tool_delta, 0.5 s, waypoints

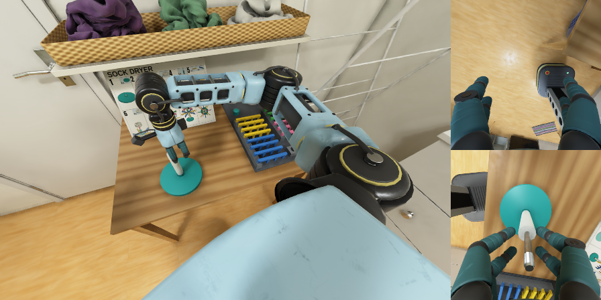R -160 411 288, -2 100 0, -55 -1 83, 31, tips 18 -23 131, 19 24 131, -19 23 131, -19 -23 131. L -483 334 -68, 0 100 0, 79 0 62, 112, tips 19 66 131, 19 -66 131, -19 -66 131, -19 66 131. Base. Head -38 54. Camera 570, 0 81 59, 100 0 0

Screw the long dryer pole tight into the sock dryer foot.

R508516500501501396500t500500500i500501500m500500500r500500500 L500500500500500500500 B500500500
